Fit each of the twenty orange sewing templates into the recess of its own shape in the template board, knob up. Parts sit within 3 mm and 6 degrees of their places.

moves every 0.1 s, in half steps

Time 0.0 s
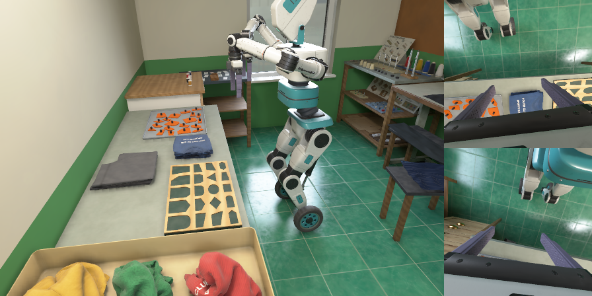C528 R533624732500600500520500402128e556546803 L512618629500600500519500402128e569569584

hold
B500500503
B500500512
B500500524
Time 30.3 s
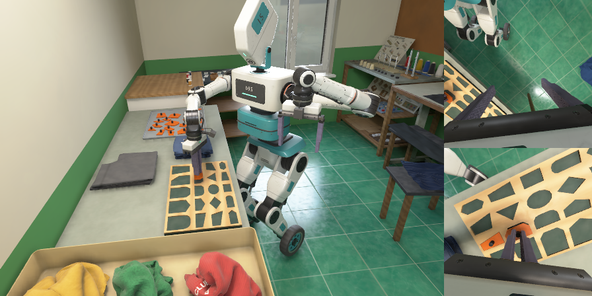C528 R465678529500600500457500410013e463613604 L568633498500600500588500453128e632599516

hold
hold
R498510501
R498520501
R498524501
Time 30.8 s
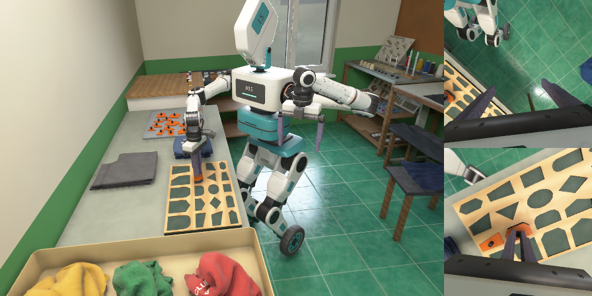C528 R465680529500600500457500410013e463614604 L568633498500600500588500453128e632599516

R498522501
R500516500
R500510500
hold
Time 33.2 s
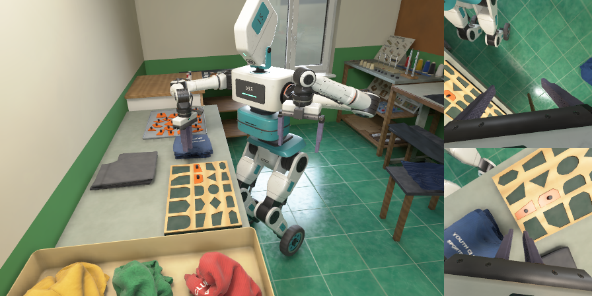C528 R449666567499600499449499414027e434610640 L568633498500600500588500453128e632599516

R451502627502508499500
R450502625502508499500
R450502625504510498500
R452502624504510498500
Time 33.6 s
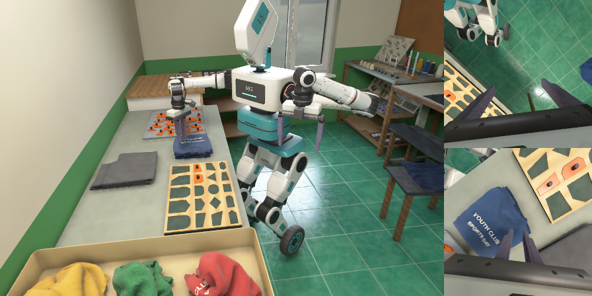C528 R439666594499600499444499417027e429611668 L568633498500600500588500453128e632599516

R452500624502508499500
R450500625502508499500
R450502625502508499500
R449502623502508499500
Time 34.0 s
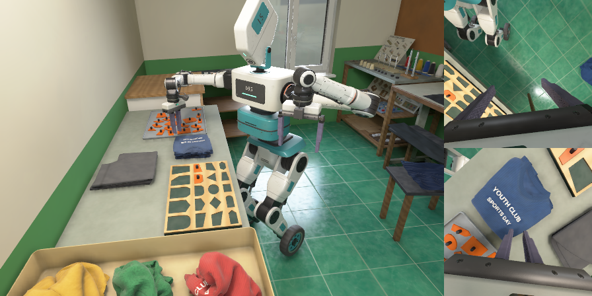C528 R428666621499600499438499421027e434611696 L568633498500600500588500453128e632599516

R452500624502510499500
R452500624502510499500
R451500622503508501500
R451500622503508501500
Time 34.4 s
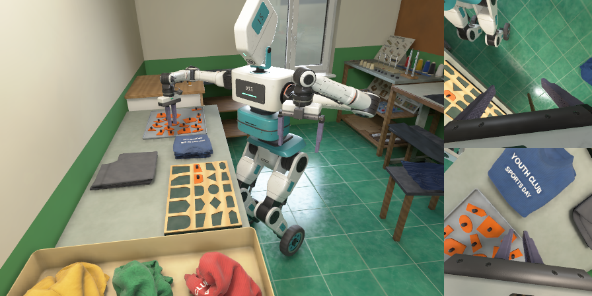C528 R418666648500600499433499425027e447610717 L568633498500600500588500453128e632599516

R451500622502510499500
R449500623502510499500
R449500623503508501500
R451500622501508502500e542498535
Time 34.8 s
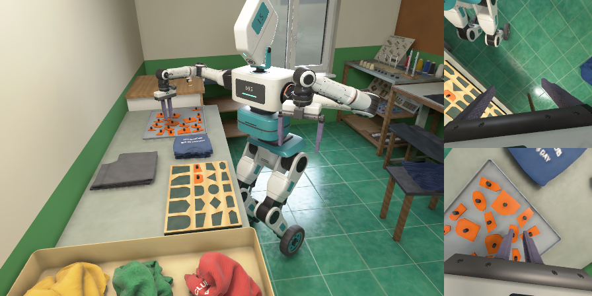C528 R407666675500600500429500430027e459607729 L568633498500600500588500453128e632599516

R451500622501510502500e533502526
R451500622503510501500e524502517
R452500624503508501500
R451506622503508501500
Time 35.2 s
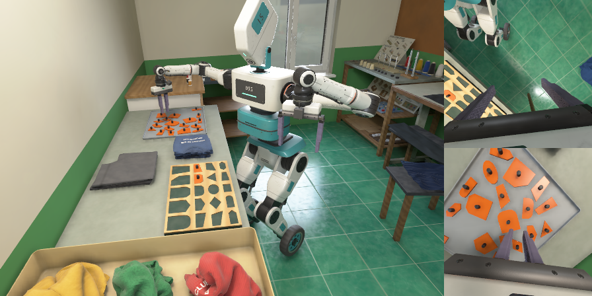C528 R397666702500600499424500435027e464607733 L568633498500600500588500453128e632599516

R449512623501508502500
R449524619501508502500
R453536612503508501500
R459544598503508501500
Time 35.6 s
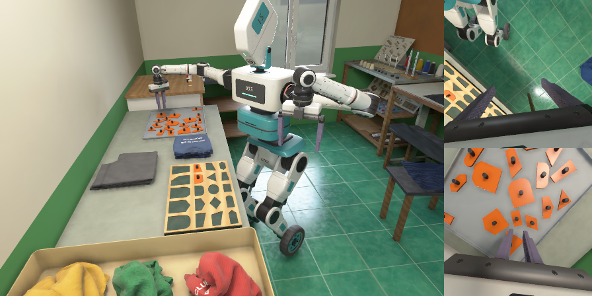C528 R386671728500600499420499440027e461607731 L568633498500600500588500453128e632599516

R466546581503506501500
R473540558504504503500
R481532534
R488518517503502501500
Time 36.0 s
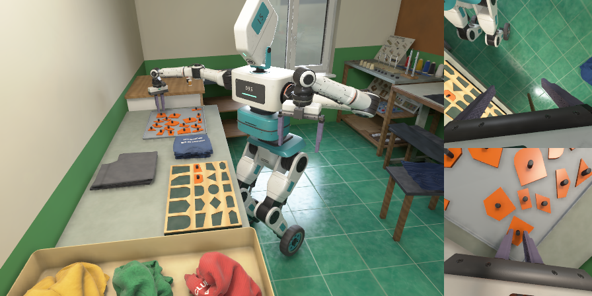C528 R381679742500600499418500442027e454609725 L568633498500600500588500453128e632599516

R496508504
hold
hold
hold
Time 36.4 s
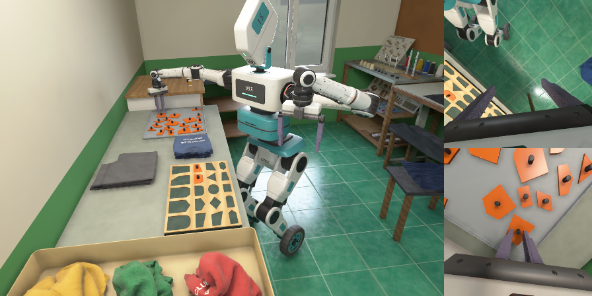C528 R381680742500600500418500443027e454609725 L568633498500600500588500453128e632599516

R498510501
R498518501
R500522500
R499520498
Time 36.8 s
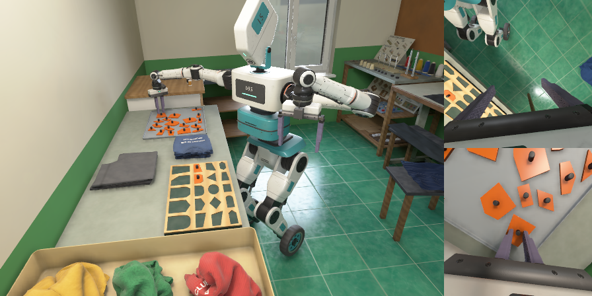C528 R380683742500600500418500443027e453610724 L568633498500600500588500453128e632599516

R500516500
R499510498500500500480
R500504500
hold
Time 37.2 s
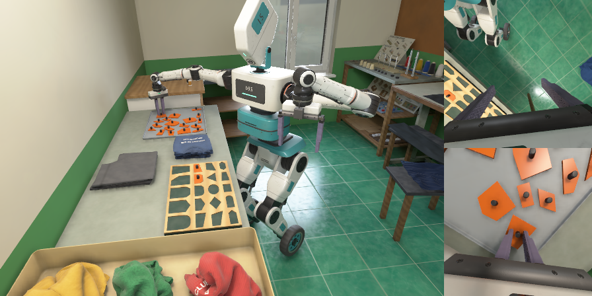C528 R380686742500600500418500443025e453610724 L568633498500600500588500453128e632599516

hold
hold
hold
R500498500
R500488500
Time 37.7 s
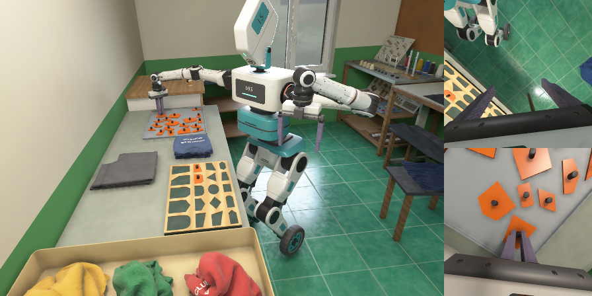C528 R380685742500600500418500443013e453610724 L568633498500600500588500453128e632599516

R501474497
R505456487500502500500
R510440471500508500500
R519432444500514500500
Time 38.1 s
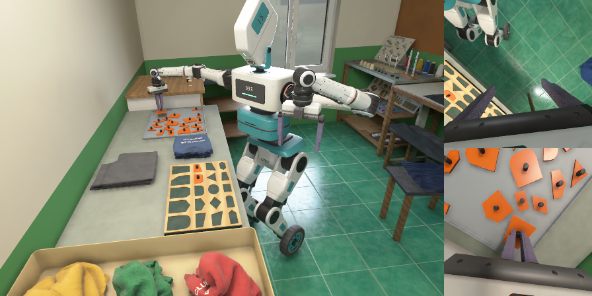C528 R382675737499600500416500446013e456608727 L568633498500600500588500453128e632599516

R526434418500520500500
R534446396499526498500e524500522
R538462383497530499500e515504513
R538480379497530499500e508504507
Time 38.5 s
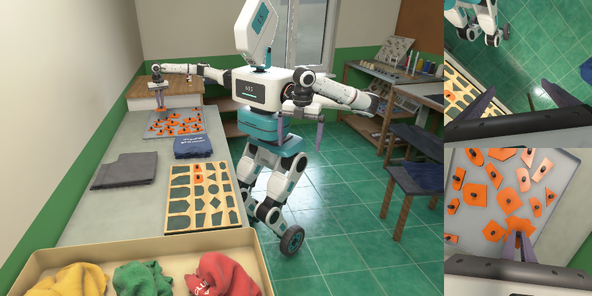C528 R389664715499600501407499464013e462607731 L568633498500600500588500453128e632599516

R540494378496530497500
R539500376496530497500
R539502376498530496500
R541502375497530499500
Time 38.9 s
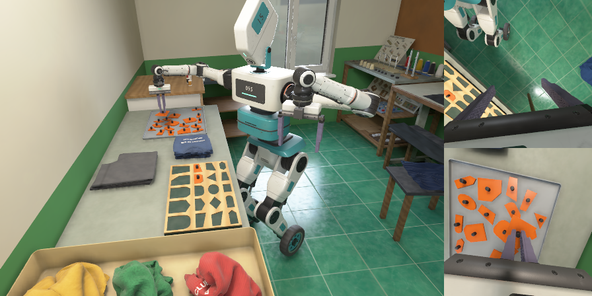C528 R397664688499600501401500486013e460608730 L568633498500600500588500453128e632599516

R542502377497530499500
R540502378497530499500
R537502377499530498500
R540500378499532498500
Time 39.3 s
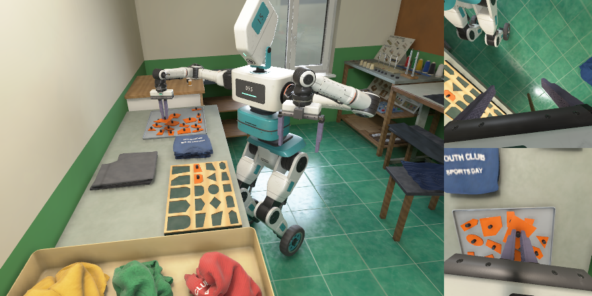C528 R406664662499600501400499509013e451608723 L568633498500600500588500453128e632599516

R540500378497532499500
R538500379497530499500e447504433
R539502380499530498500e447500424
R539500380500530500500e450500416
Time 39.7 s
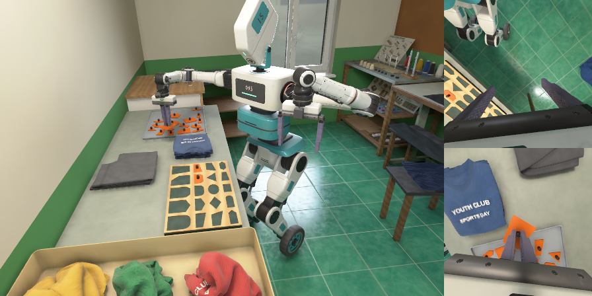C528 R414664636500600501405500531013e440609707 L568633498500600500588500453128e632599516

R538500379498530501500e456504406
R538500379498530501500e460500401
R539500380497532499500
R539498380498532501500
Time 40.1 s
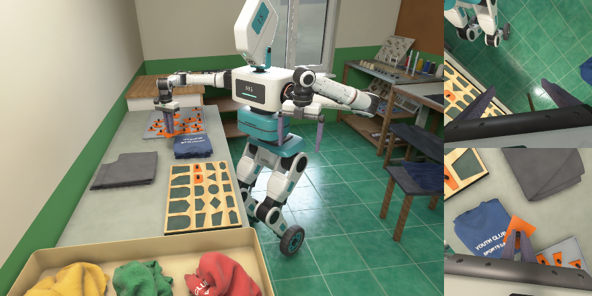C528 R423664609500600501415500552013e431610685 L568633498500600500588500453128e632599516

R538500379498530501500
R536500379498530501500
R537500381498530501500
R539500380498530501500
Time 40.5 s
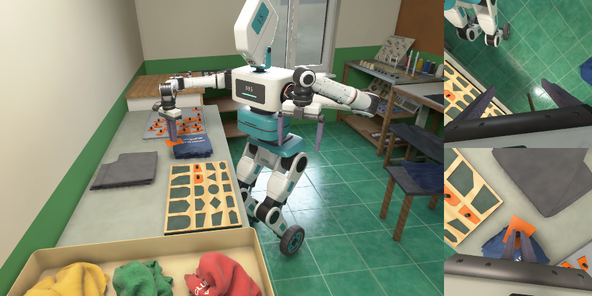C528 R431664583500600501429500570013e430610660 L568633498500600500588500453128e632599516

R539502380498530501500
R535508385498528501500
R532516393498526501500
R526528412498522501500
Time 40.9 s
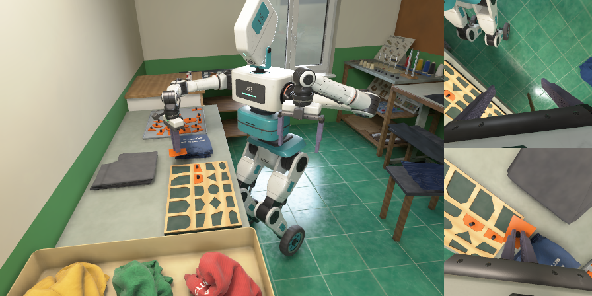C528 R439666559501600501445499583013e437609635 L568633498500600500588500453128e632599516

R520540432496518502500
R511546454496512502500
R505544473498506501500
R501536488
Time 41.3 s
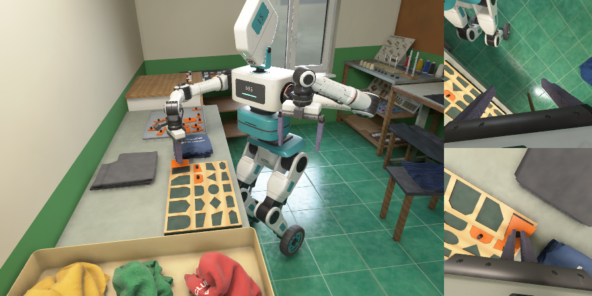C528 R441676550500600500452500587013e442613625 L568633498500600500588500453128e632599516

R501524497
R500514500
hold
hold
hold
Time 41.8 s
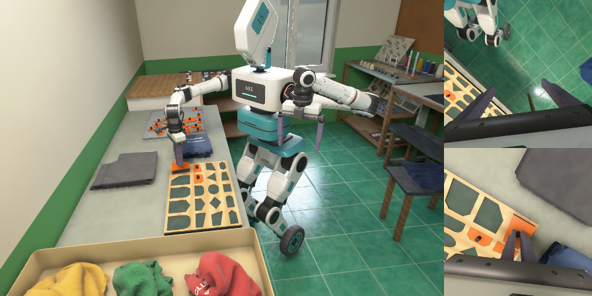C528 R441678550500600500451500587013e443615625 L568633498500600500588500453128e632599516

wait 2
R500510500500502500500
R501520502
R501524502
R500520500
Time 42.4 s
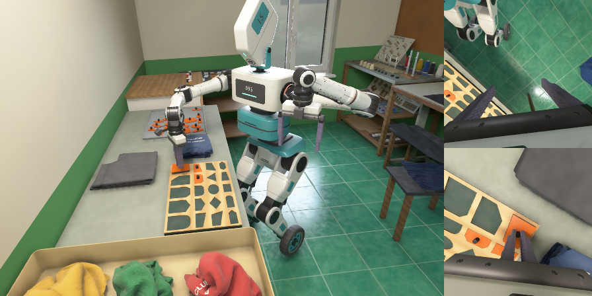C528 R441682550500600500452500588013e442616625 L568633498500600500588500453128e632599516

R500516500
R500512500
hold
hold
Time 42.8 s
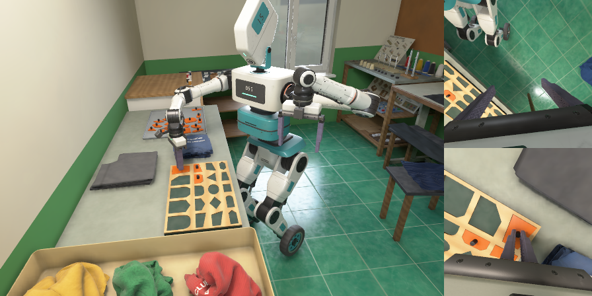C528 R441684550500600500452500588013e443617625 L568633498500600500588500453128e632599516

R500502500500500500514
hold
hold
hold
hold
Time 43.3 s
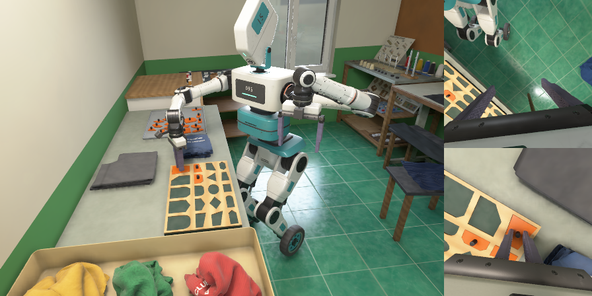C528 R441684550500600500452500588027e443617625 L568633498500600500588500453128e632599516

R500500500
R500494500
R500482500
R500462504
R497446513
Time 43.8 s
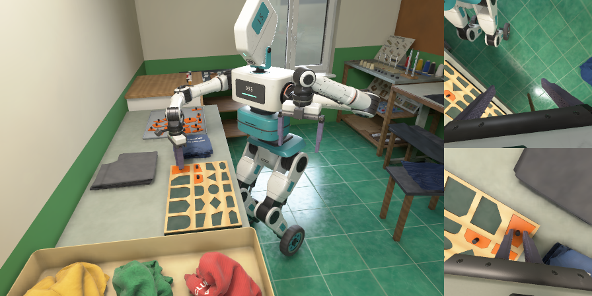C528 R441680550500600500452500588027e442615626 L568633498500600500588500453128e632599516

R491440531
R484440557
R476452583
R471468604
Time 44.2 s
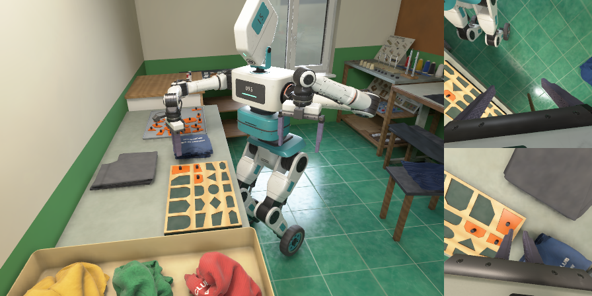C528 R438668562499600499452500588027e436610637 L568633498500600500588500453128e632599516

R467486619
R467496623
R468500625
R468502625
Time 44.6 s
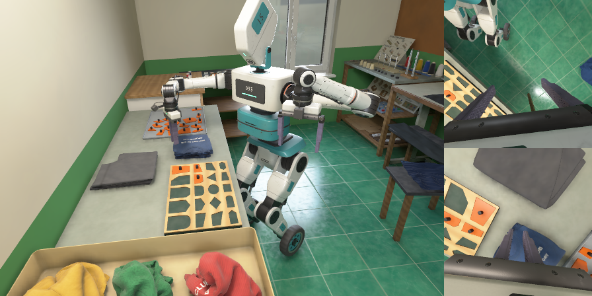C528 R431666588499600499452500588027e429611663 L568633498500600500588500453128e632599516

R465502624
R465502624
R466502626
R467502623
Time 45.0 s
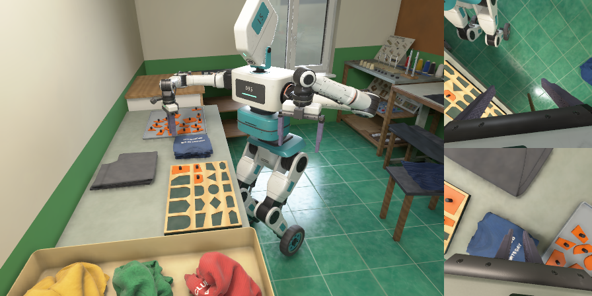C528 R424666615500600499452500588027e432611689 L568633498500600500588500453128e632599516

R466500621
R467500623
R468504621
R469512613
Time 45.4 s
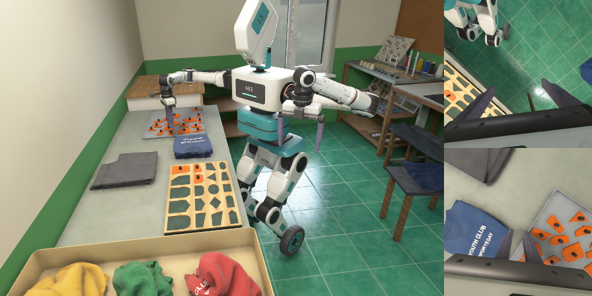C528 R417666642500600499452500588027e443610712 L568633498500600500588500453128e632599516

R473526598
R477536580
R484544559
R489544537
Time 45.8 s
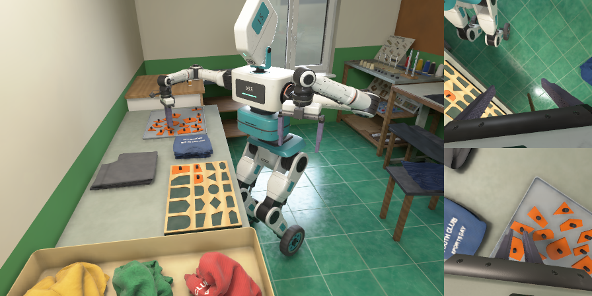C528 R412673660500600500452500588027e452609723 L568633498500600500588500453128e632599516

R494540519
R496530506
R500516500
R502506499
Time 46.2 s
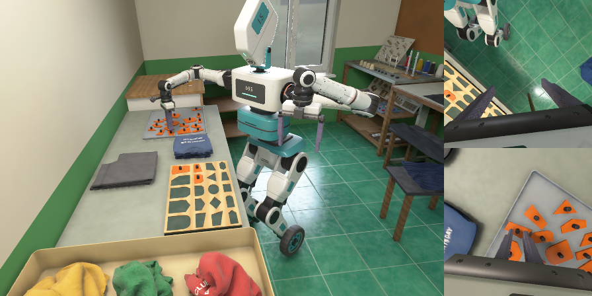C528 R411680662500600500452500588027e453609724 L568633498500600500588500453128e632599516

hold
R500500500
hold
R500506500
R499514498
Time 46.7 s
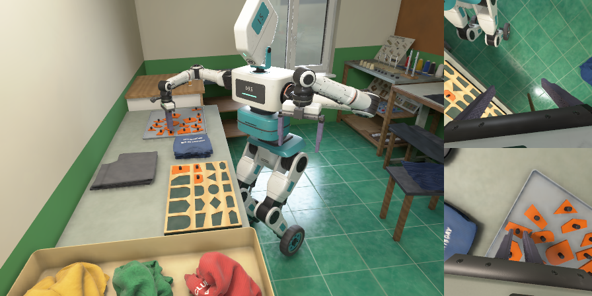C528 R411681662500600500452500588027e453609724 L568633498500600500588500453128e632599516

R499520498
R499522498
R500520500
R500514500
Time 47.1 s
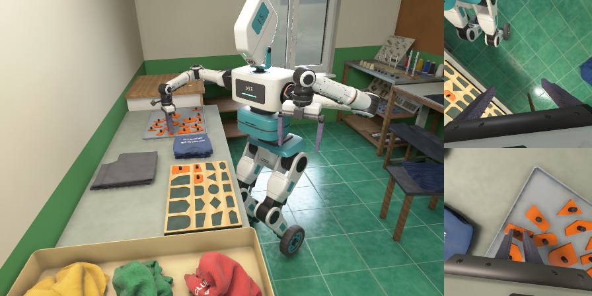C528 R411685662500600500452500588027e453610724 L568633498500600500588500453128e632599516

R500506500500500500480
R500502500
hold
hold
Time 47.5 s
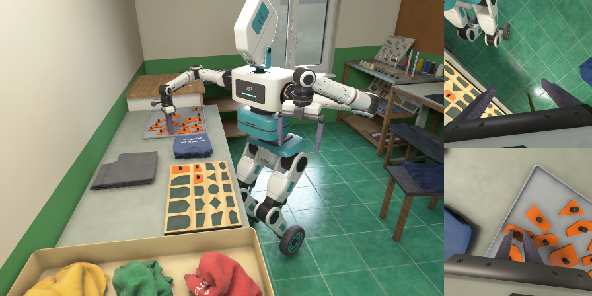C528 R411686662500600500452500588025e453610724 L568633498500600500588500453128e632599516

hold
hold
R500494500
R500482500
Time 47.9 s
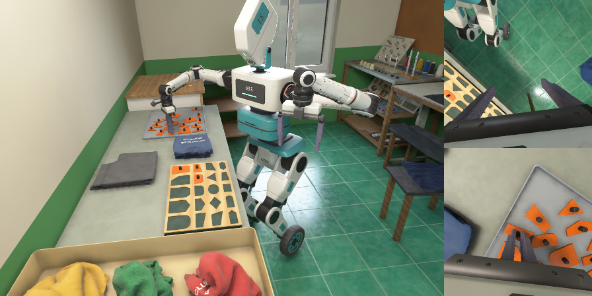C528 R411686662500600500452500588013e453610724 L568633498500600500588500453128e632599516

R500464500
R500446500
R506436490500492500500
R516434474500478500500
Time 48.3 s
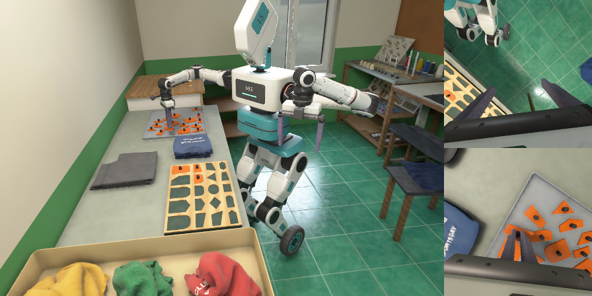C528 R412675661500600500450500587013e453609724 L568633498500600500588500453128e632599516

R530440452502460499500
R543452430502442499500
R553470414500428500500e457500450 L500500500e501500502
R558488405499420498500
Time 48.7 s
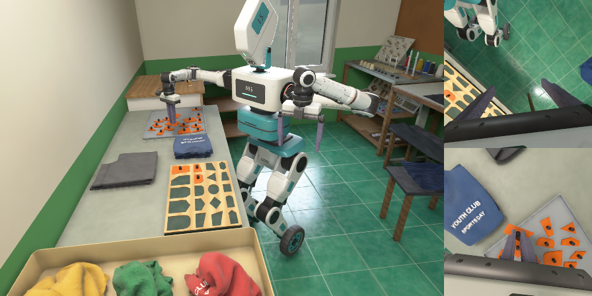C528 R420665647499600500420499560013e446609716 L568633498500600500588500453128e632599516

R561496401499416498500
R562502400499414498500
R562502400500416500500
R562500400500416500500
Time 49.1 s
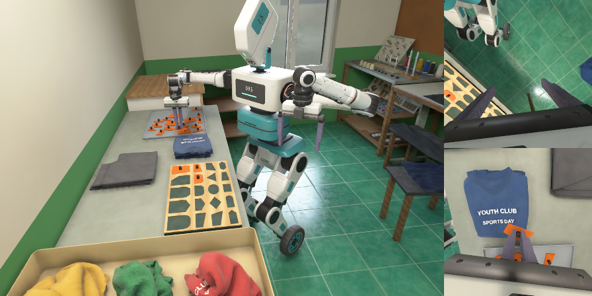C528 R433664625499600501400499499013e435611699 L568633498500600500588500453128e632599516

R562500400499416498500e467500396
R562500400499416498500e474496397
R561500401497416499500
R561500401497416499500
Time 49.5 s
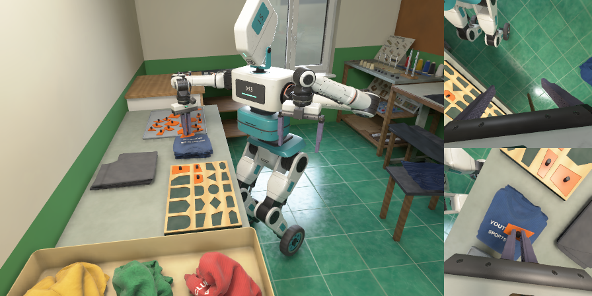C528 R447664603500600501420500440013e429610675 L568633498500600500588500453128e632599516

R562500400499416498500
R562500400500416500500
R560500399498416501500
R560500399497416499500
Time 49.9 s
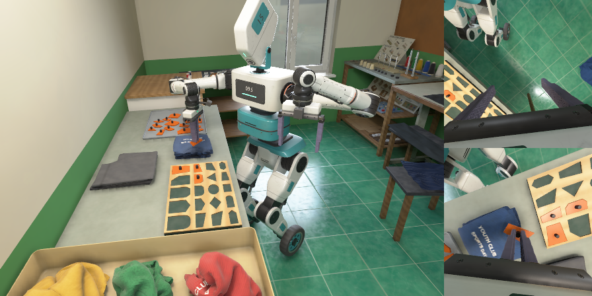C528 R460664582500600501472501404013e432611649 L568633498500600500588500453128e632599516

R560504404497418499500
R557512407498422501500
R549522418498430501500
R539534434497444499500
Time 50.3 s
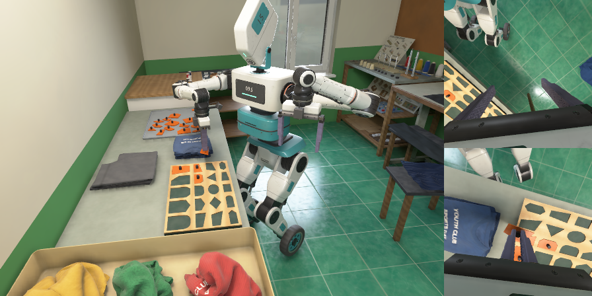C528 R473667562500600501530501405013e440611628 L568633498500600500588500453128e632599516

R528542453497460499500
R517546471498476501500
R508540485498488501500
R502530495
